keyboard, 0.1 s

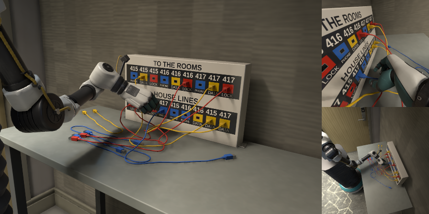R -24 261 966, 43 71 56, 79 0 -61, 16, tips 15 25 124, 15 68 125, 7 44 74, -10 41 66, -21 39 59. Base. Camera 1219, 1 26 97, 100 -3 0

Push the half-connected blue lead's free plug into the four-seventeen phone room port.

> a7 r3 s19
